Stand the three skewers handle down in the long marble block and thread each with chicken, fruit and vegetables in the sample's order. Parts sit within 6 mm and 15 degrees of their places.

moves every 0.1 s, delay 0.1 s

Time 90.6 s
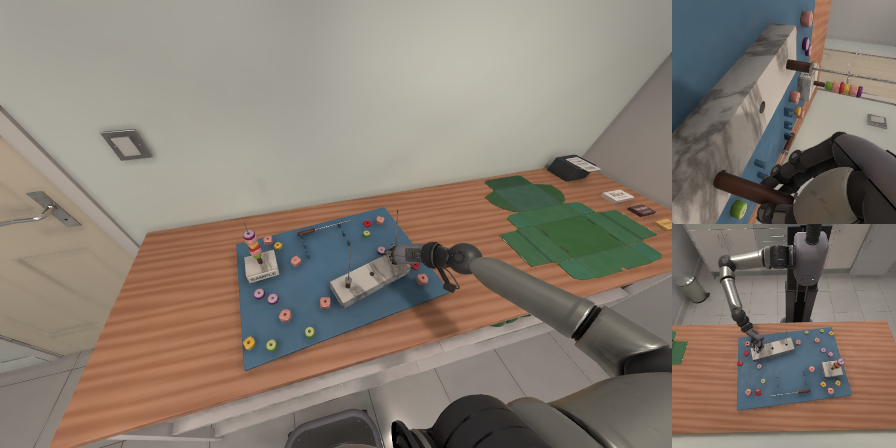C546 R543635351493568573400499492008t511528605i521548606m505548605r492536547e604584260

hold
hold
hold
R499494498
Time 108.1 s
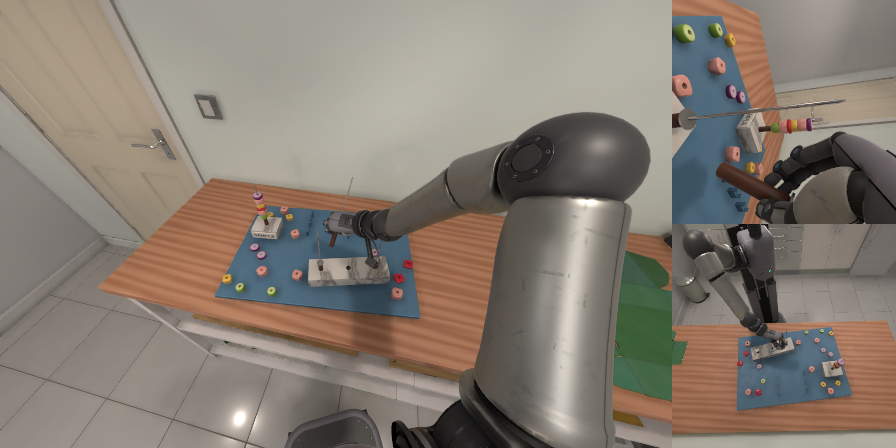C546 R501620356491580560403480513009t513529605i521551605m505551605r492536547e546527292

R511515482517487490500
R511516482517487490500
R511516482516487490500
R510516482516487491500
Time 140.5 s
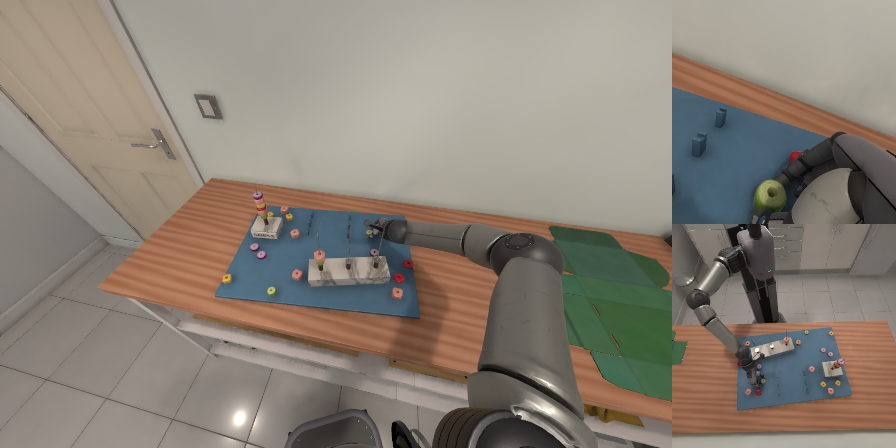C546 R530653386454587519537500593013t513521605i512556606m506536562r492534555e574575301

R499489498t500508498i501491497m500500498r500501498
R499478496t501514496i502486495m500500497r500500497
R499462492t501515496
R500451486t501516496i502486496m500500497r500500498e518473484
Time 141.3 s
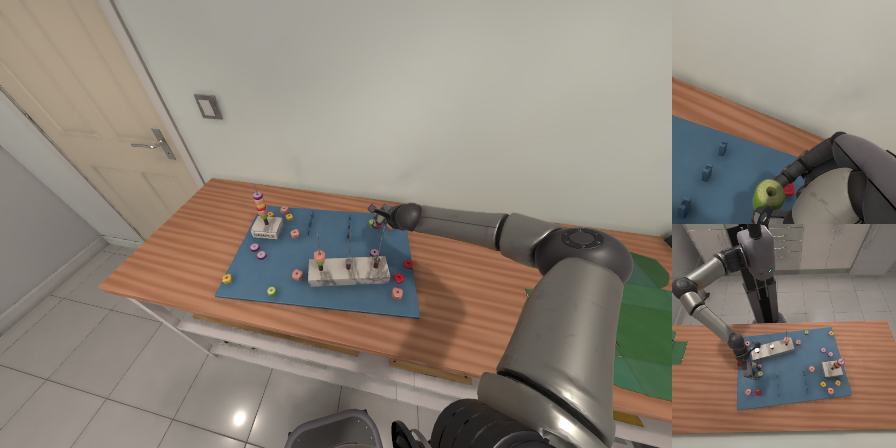C546 R530626376453587515530500595010t513523604i513555605m506537556r492534550e585563291

R499445464500484500500t501513496i502488496m500500497r500500498
R498445464500484500500t501514496i502486496r500501498
R498446463500486500500t501515496m500501498
R498448460499490500500
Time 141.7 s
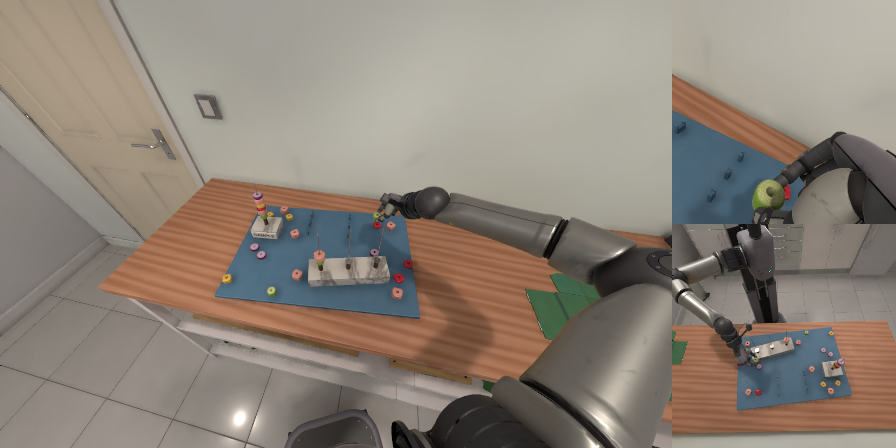C546 R530607364451587507514500599010t513523604i513554605m506537553r492535548e594561279

R498457457i502486495r500501499
R498467455
R499480461500499500500
R499490469
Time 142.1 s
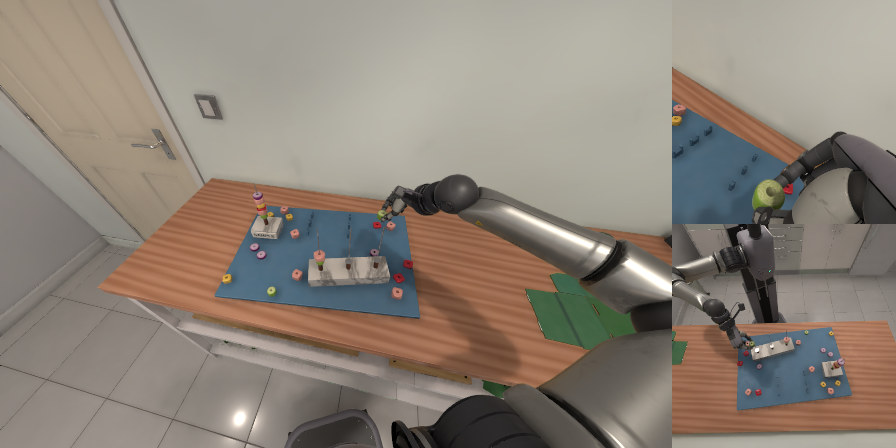C546 R530597351450587505510500599010t513523604i513554605m506537553r492536547e600567270

R499496481
Rt501510497i502491497r500501500
Rt501506499i501495499
R499500500
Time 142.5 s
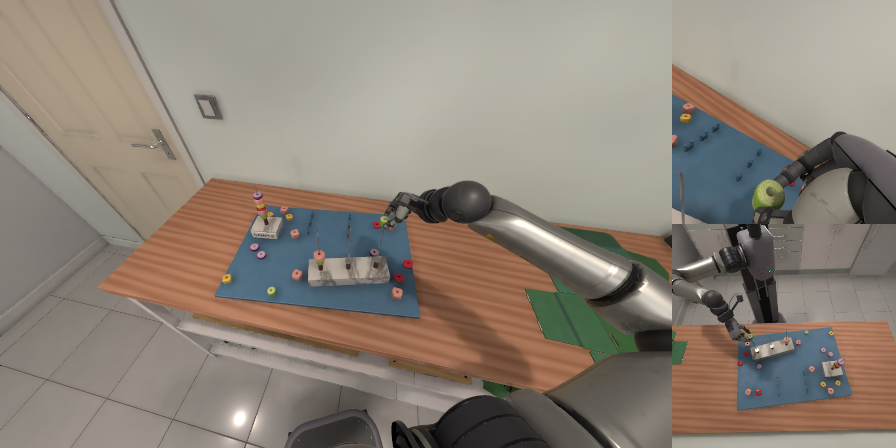C546 R530596346450587505510500599011t513523604i513555605m506537553r492536547e601571267

Rm500500501r500500501
Rt500506498i501493498
hold
Rt500507498i501491498r500499500
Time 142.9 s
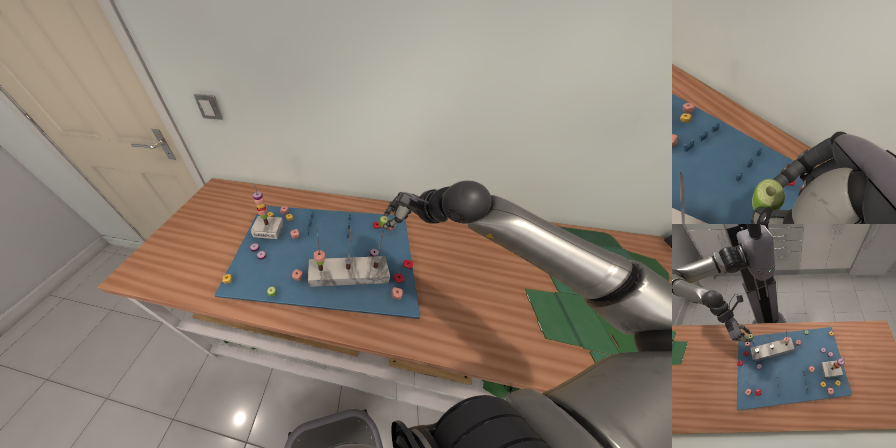C546 R530596346450587505510500599011t513522604i513555605m506537554r492536548e601571267

R501501500t501513497i502488497
R502502500t501514496i502487496
R502503500t501514496i502486496m500500499r500500499
R501504499
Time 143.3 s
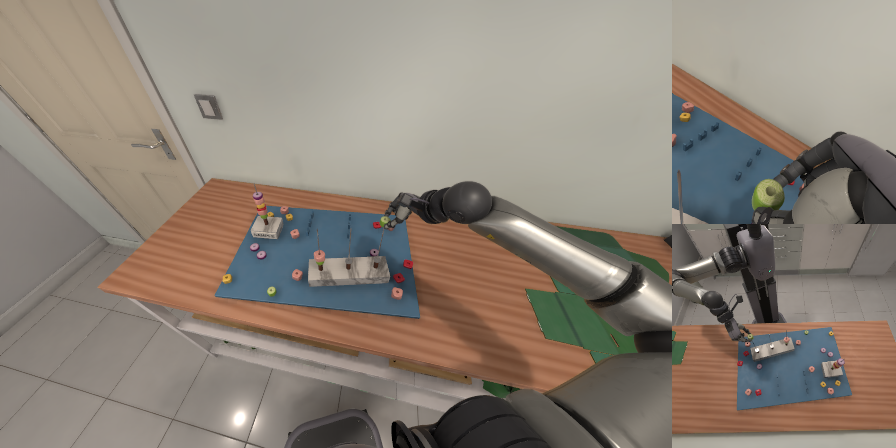C546 R530597346450587505510500599010t513523604i513554605m506537553r492535548e601572267

R500505499
R499506499
R499506500
R499506500
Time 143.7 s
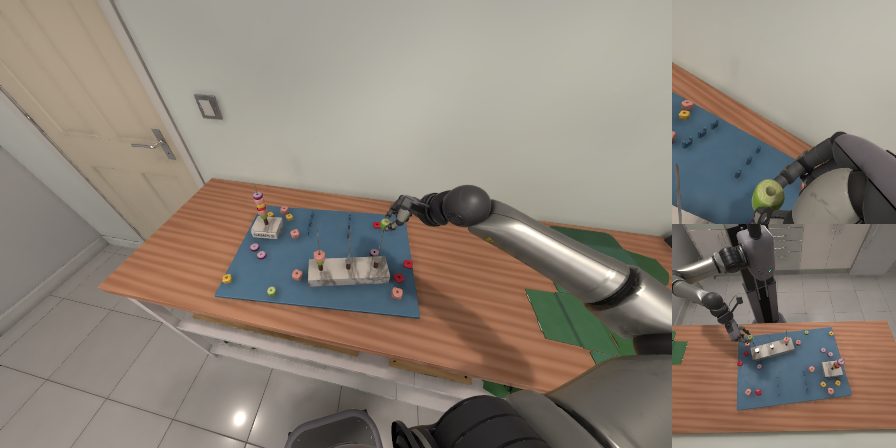C546 R531599346450587505510500599010t513523604i513554605m506537553r492536547e602573266

R499506500
R499506500
R499507499
R499508499
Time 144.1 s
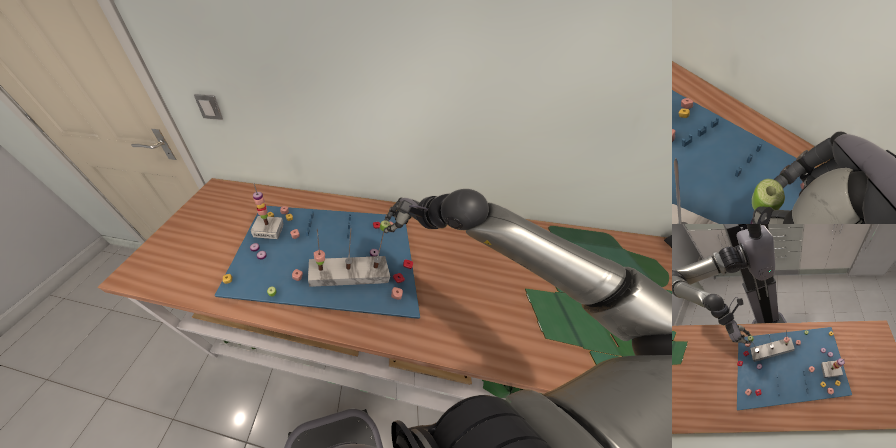C546 R531601347450587505510500599010t513524604i513554605m506537553r492536547e602573266

R498513500t502515496i503485495r500501500
R498519500t502518494i503482493
R499531500t502521493i503479492
R499542499t502524491i503477490
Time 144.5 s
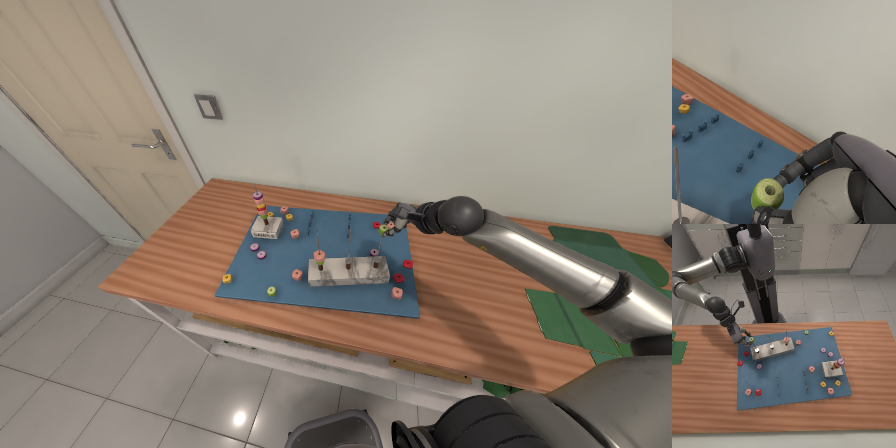C546 R531607347450587505510500599009t514524604i513553605m506537553r492537547e602575266

R499550499t502527489i505475488
R499554500t503529487i505472486
R499555500
R499553500t503528488
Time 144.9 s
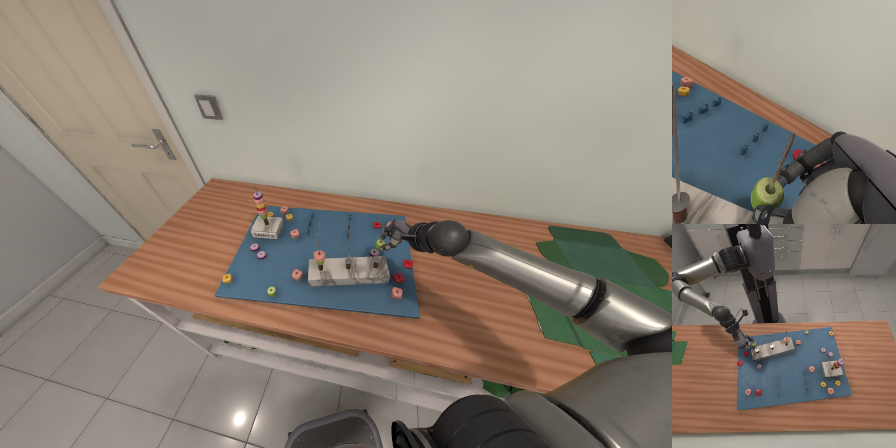C546 R531624347450587505510500599008t514525604i513553605m506537553r492537547e602575267

R499542499
R499530499
R499517499
Rt501522492i503479491
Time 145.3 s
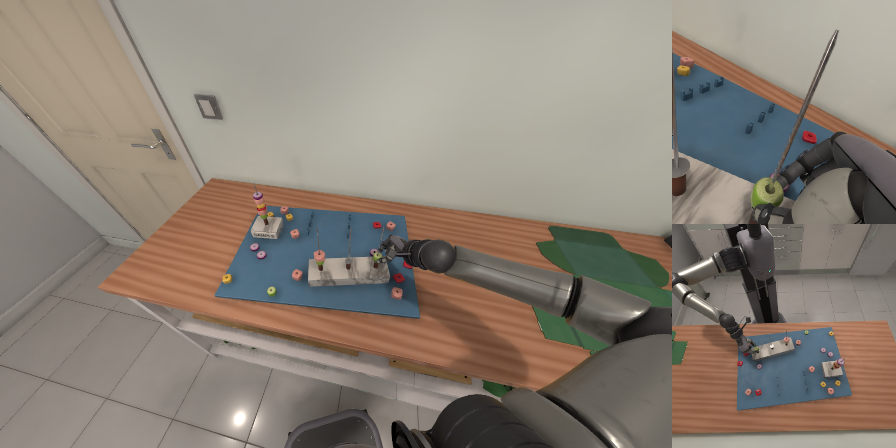C546 R531635346450587505510500599008t514525604i514553605m506537553r492537547e600574270

R499503500t500508498i501492498
R499502500t500499500i497500500
Rt502497500i492502500
Rt501497500i498502499
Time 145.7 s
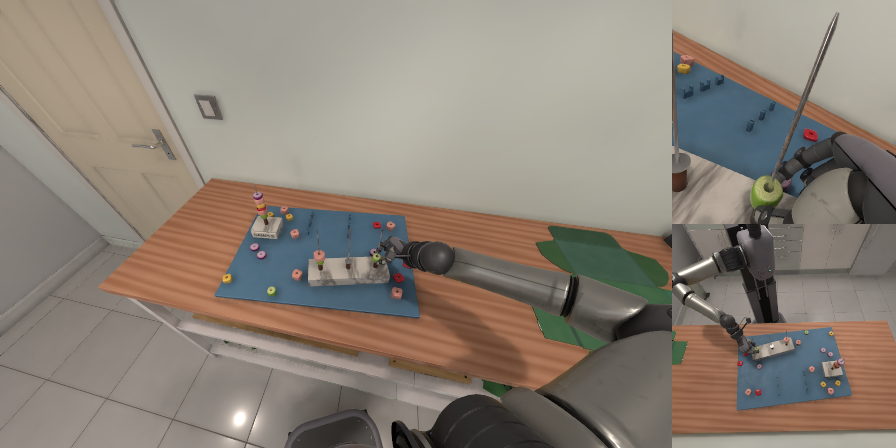C546 R531636346450587505510500599012t514522604i515556606m506537553r492537547e600573270

Rt500496500i499503499
R499499500t499495500i498506499m500499504r500498504
Ri498504500m500498506r500497505
Rm499499507r500498506
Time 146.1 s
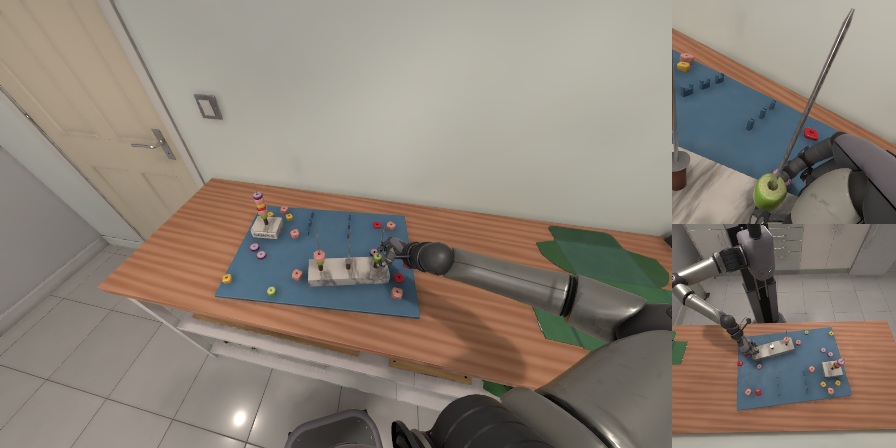C546 R531636346450587505510500599018t514518604i513561605m506536557r492534551e600573270

Rm499500505r500499505
R501499500t499495500i500505500m500501504
R510497499500500501500i500506500m500500502
R521495496501501503500m500501501r500500501
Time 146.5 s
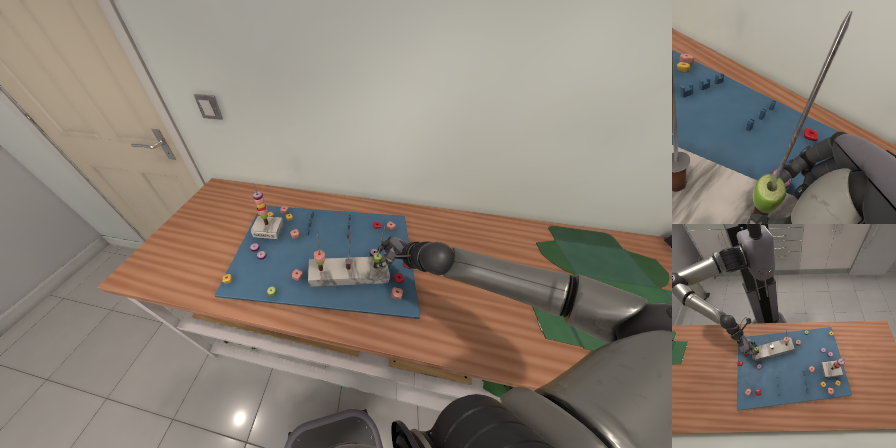C546 R532635346450587505510500599024t513514604i513565605m505536562r492534555e601574269

R533495489501503506500m500500501e512546451
R539498480502505510500
R537505466502506512500
R530513456503507513500
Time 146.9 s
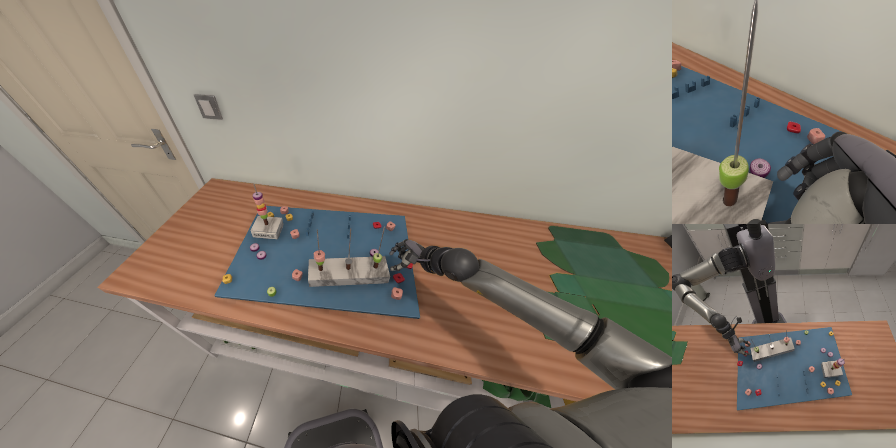C546 R544635339441580510516500599026t513513604i513567605m505536563r492534555e604591250

R519520455502507513500
R511525461502506512500
R502526475501505509500e489515465
R496525487501503506500e492512483
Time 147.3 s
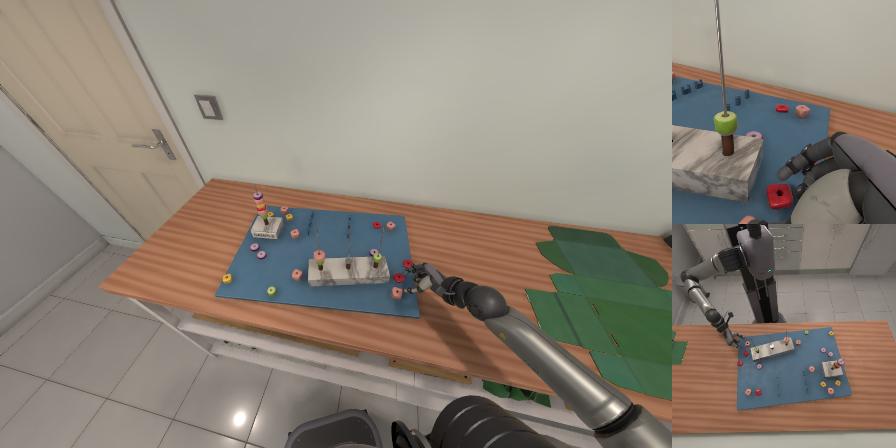C546 R548642328432572516522500598026t513513604i513567605m505536563r492534555e600601229

R495517496
hold
hold
hold
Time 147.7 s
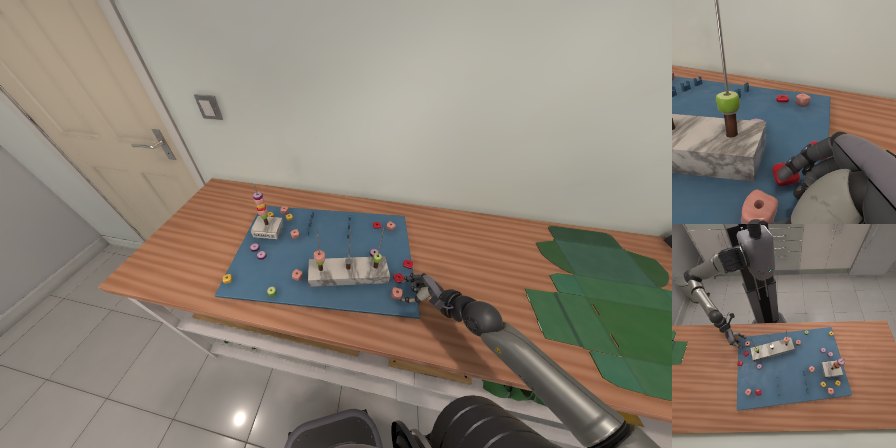C546 R547646327430570517523500597026t513513604i513567605m505536563r492534555e599603228

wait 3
R498500501
hold
R499500501
hold
hold
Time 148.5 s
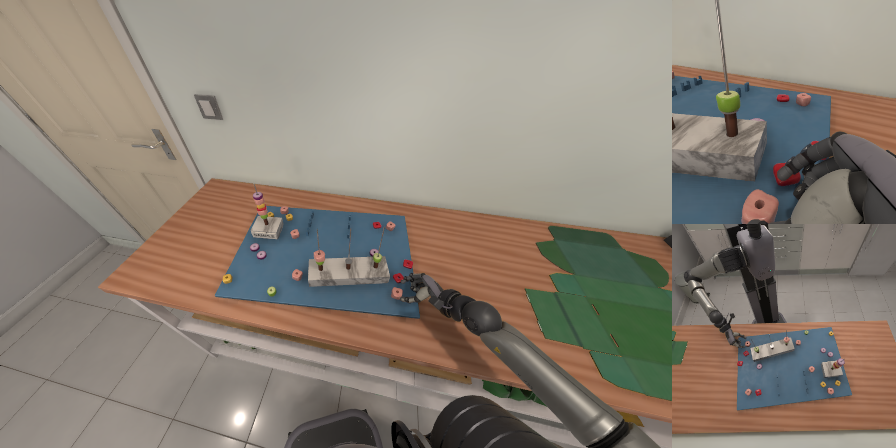C546 R547646327430570517523500597026t513513604i513567605m505536563r492534555e599603228

hold
R496504501500501501500
R493509501
R492513502
R492514502t500505500i500496500
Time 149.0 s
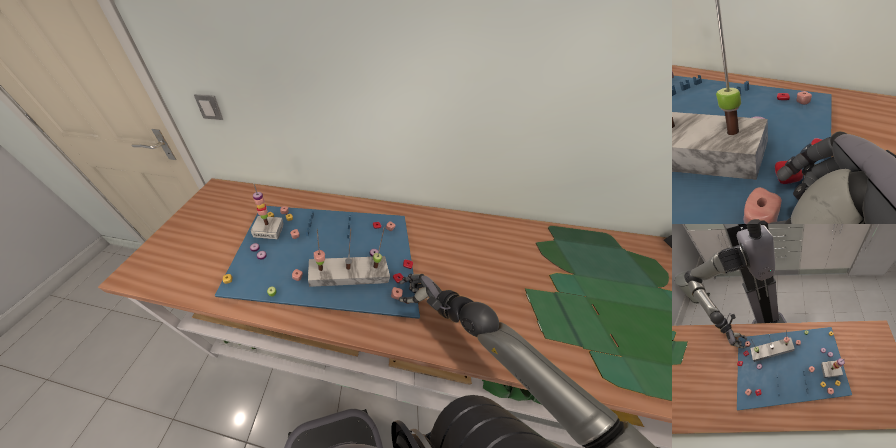C546 R546649327430569517524500597026t513513604i513567605m505536563r492534555e598604229

R494513501
R495510501i500495500
Rt500504500i500496500
Ri500496500
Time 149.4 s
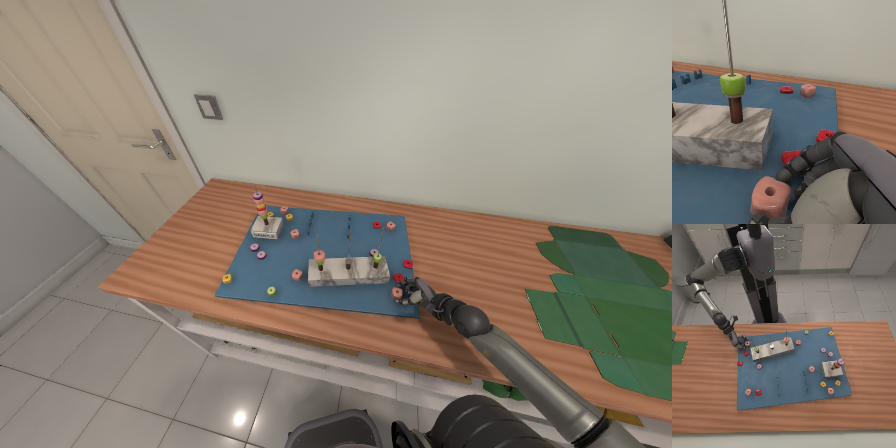C546 R544653328430569517524500597019t513517604i513561605m505536563r492534555e598606230

Rt500503500i500496500
R499498500t500503500i500496500
R499489500
R499477501500499500500e503493499
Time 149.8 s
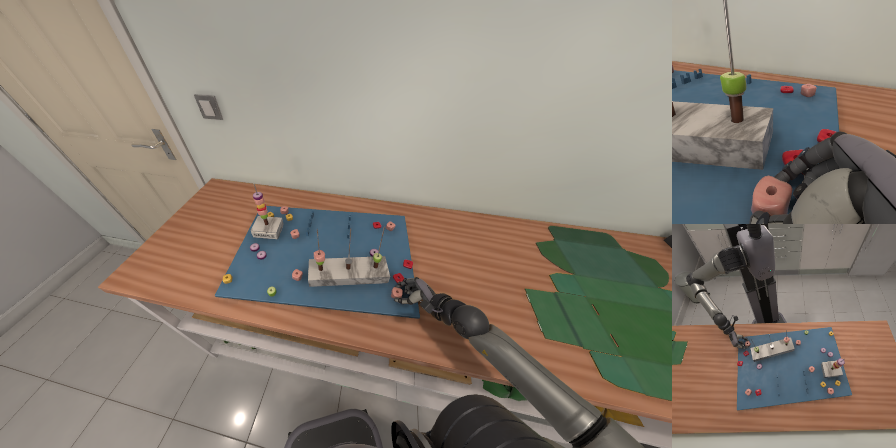C546 R544652328430569517524500597015t513520604i513559605m505536563r492534555e598606230

R497460504500496500500t500508498i501492498m500500498r500501498e507486503
R495447507500494500500t501514496i502486496m500500497r500500497e510481509
R491438510500492500500e511479517
R489435513500491500500t501514496i502486496m500500497r500500498e510481523
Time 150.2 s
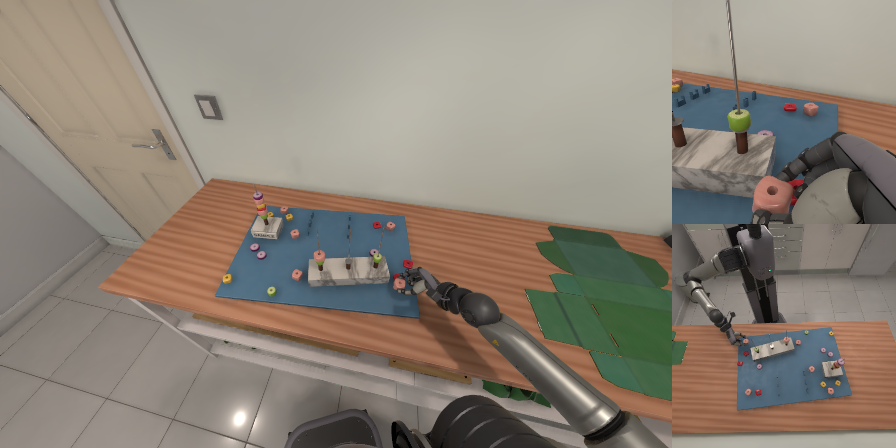C546 R543634330429569513518500598012t513522604i513557605m505536560r492534553e600601232

R487434515500490500500t501513497m500500497r500500498e509483528
R486433516500490500500r500500498
R486434517500490500500m500500497r500500498
R485436519500490500500
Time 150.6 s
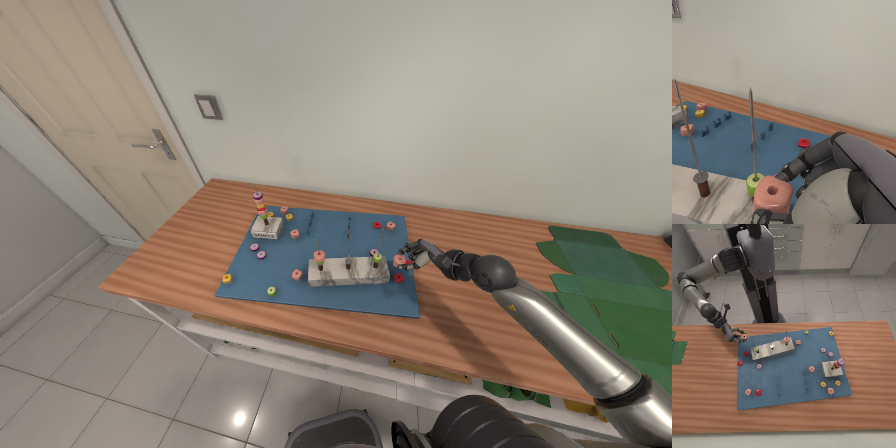C546 R539614334428569505507500600012t513522604i513557605m505536557r492534550e603594243

R481444524500491500500m500500497r500500498
R478455529500492500500
R477472529500494500500
R481486525m500501499r500501499
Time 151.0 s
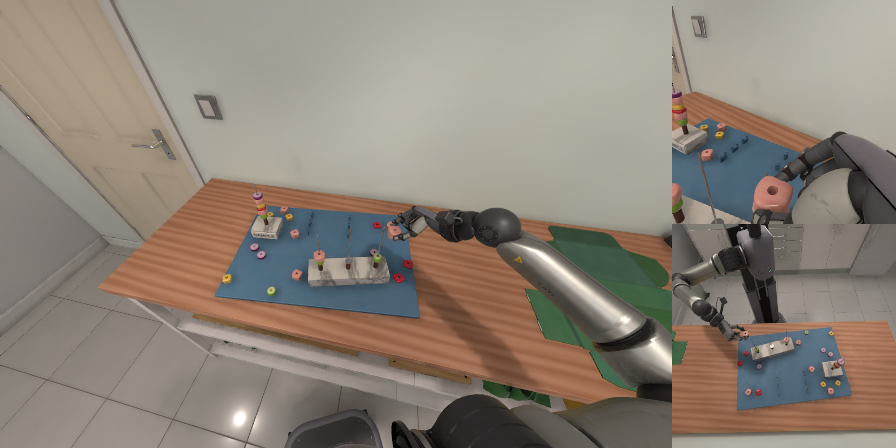C546 R532597344428569497497501600012t513522604i513557605m505536554r492534549e604583258

R487495515
hold
hold
Rm500501499r500501499
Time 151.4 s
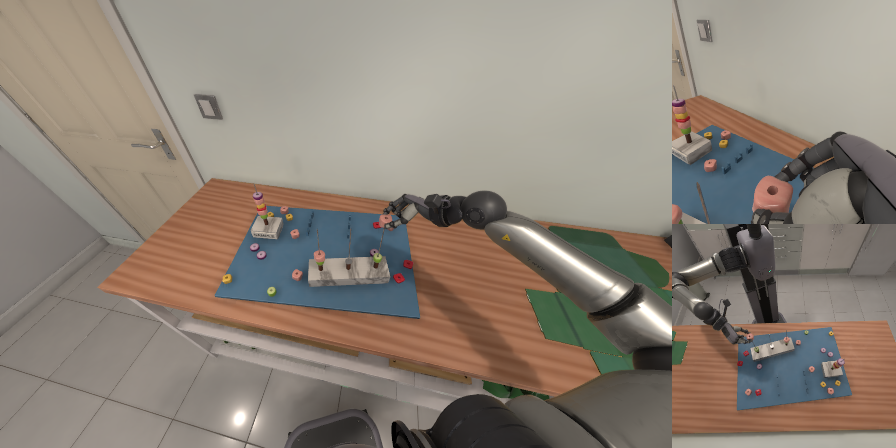C546 R530597347428569497496501600013t513522604i513557605m505537553r492535548e603578262

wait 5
R499499499
hold
hold
R499502499501500500500t503517495i502483495
R499505498501499500500
R499508498t502518495i502482495
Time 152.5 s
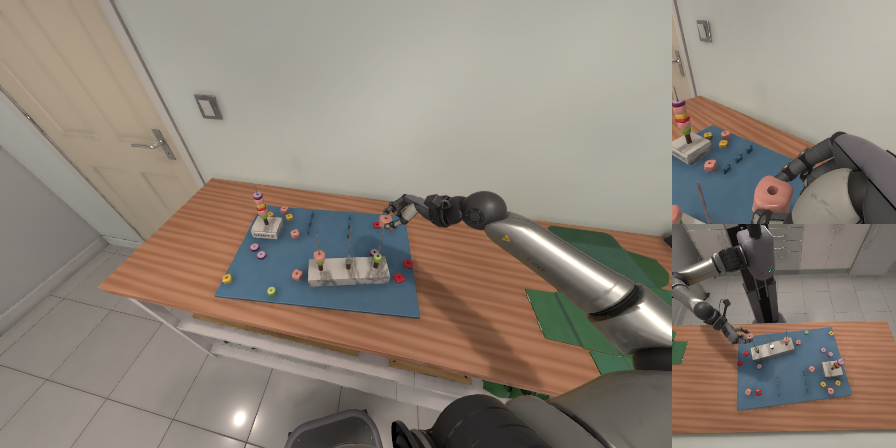C546 R530597346428569497496500600013t514522604i513556605m505538552r492536547e603579262

R500510499i502482494
R500514500
R499520500
R499530500
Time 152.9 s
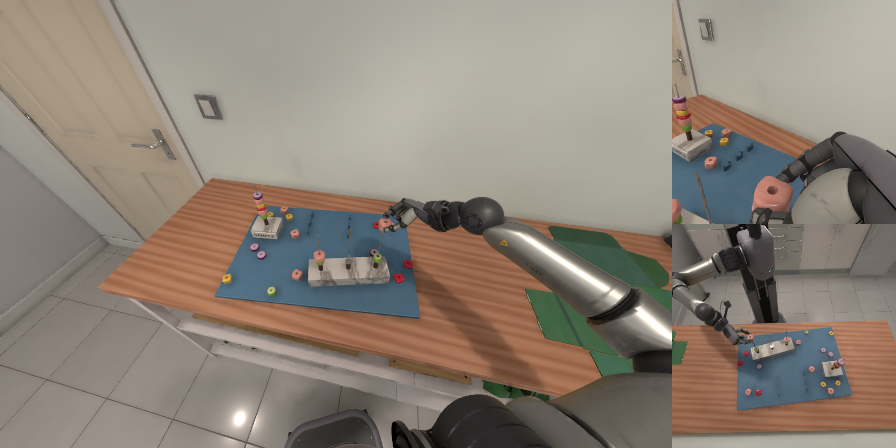C546 R530601346428569497496499600013t514522604i512556605m505538552r492536547e603579261

R499541500
R499548500
R499551500
R499552499
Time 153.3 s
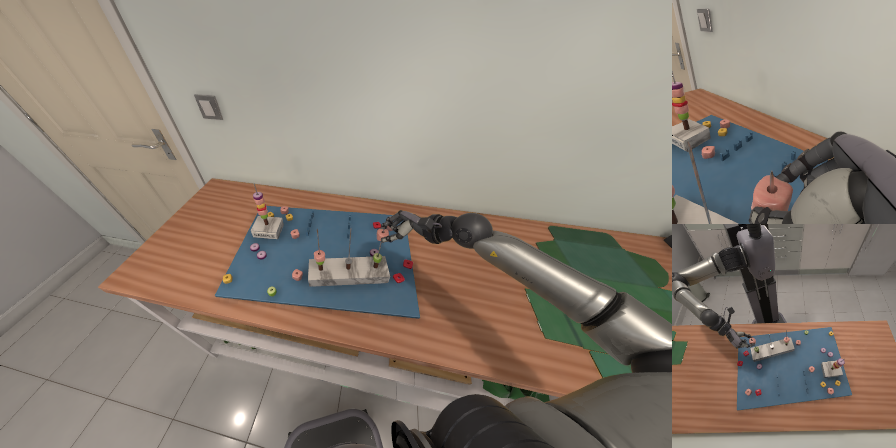C546 R530615347428569497496499600013t515522604i512556605m505538552r492536547e603580262

R499550499
R499540499t499519494
R500529500
R499517500
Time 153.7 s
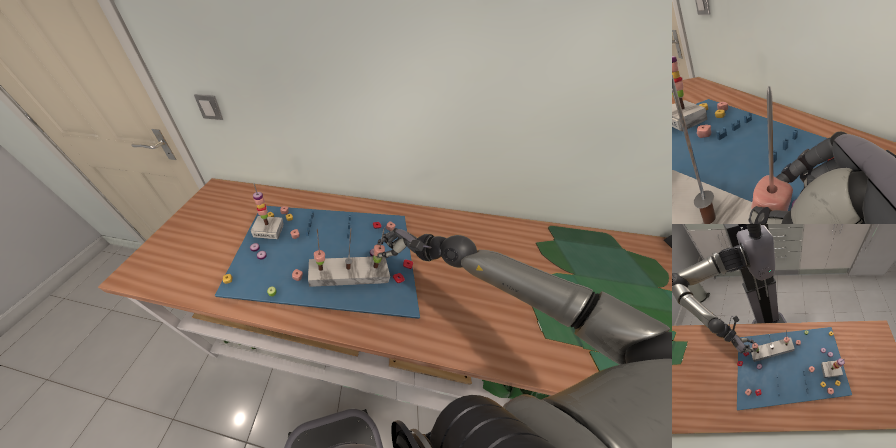C546 R530629346428569497495499600013t515522604i512556605m505538552r492536547e602579265

Rt499514496i502487496
Rt500505499i501495499
R499503499t500499500i500501500
R499503499t500498500i500502500
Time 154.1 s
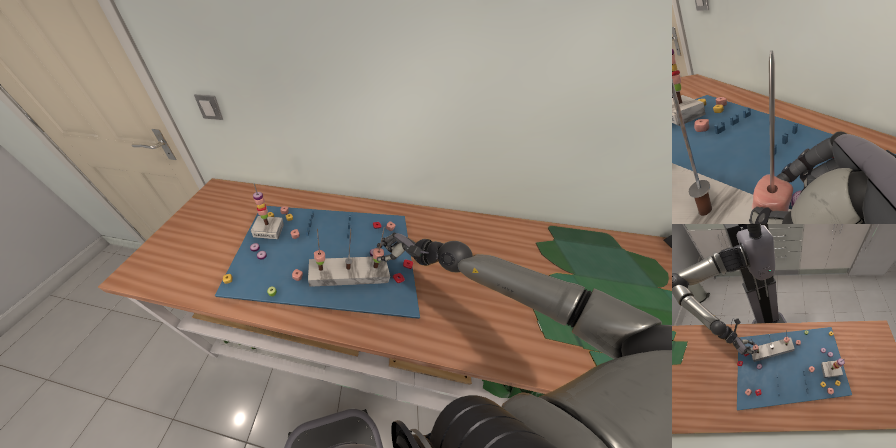C546 R530630347428569498496499600014t515521604i513557605m505538552r492536547e602578266

Rt500497500i500503500
Rt500496500i500503500
hold
Rt499497500m500499503r500499502
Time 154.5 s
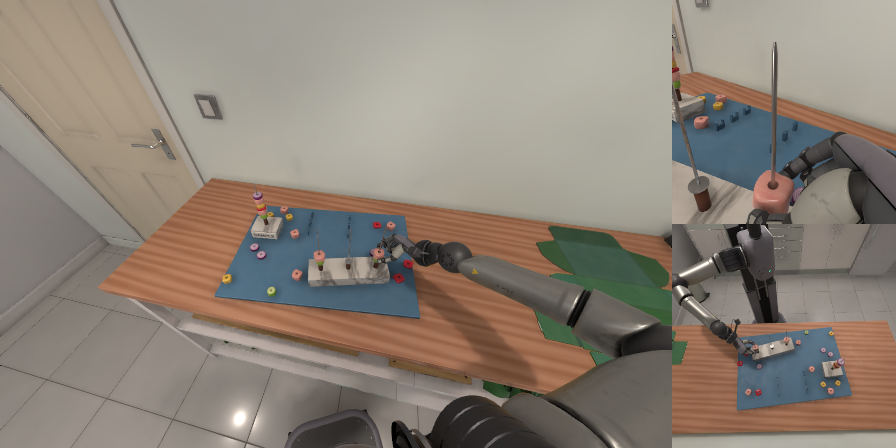C546 R530631346428569497496500600019t515518604i513561605m505538552r492536547e602578265

Rt498498500i500501500m500499505r500499504
R499493500i500501500r500499504
R500482500i500501500m500500505r500499505
R500466499m500500505r500499504
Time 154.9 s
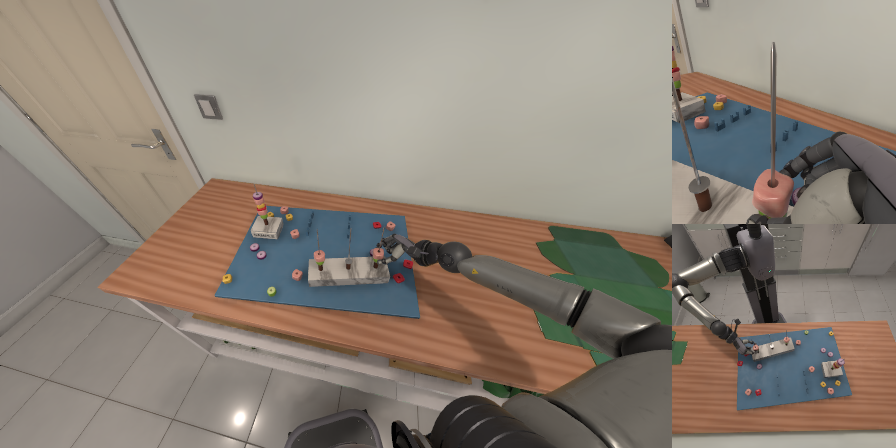C546 R530630346428569497496500600022t514515604i513562605m505537557r492535551e602579265

R499451499i500501500r500499504
R497439498t499500500m500500503r500500502
R493433497
R487432496
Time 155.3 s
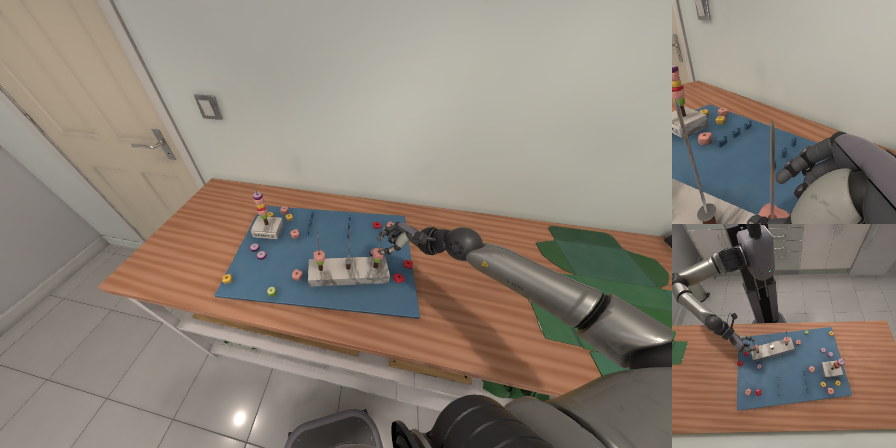C546 R530614346428569497496500600022t513515604i513563605m505537562r492534555e603580261

R479434494
R468440492500500499500
R457449489500500498500
R446463487500500497500
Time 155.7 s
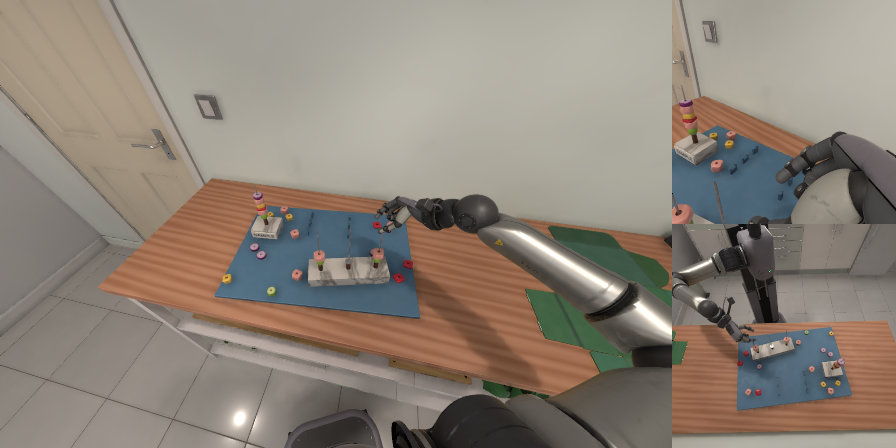C546 R522592344428570497496500600022t513515604i513563605m505537562r492534555e602574266

R438478486500500496500
R433493485501500495500
R431505484501500495500
R432514484500500495500e462460539
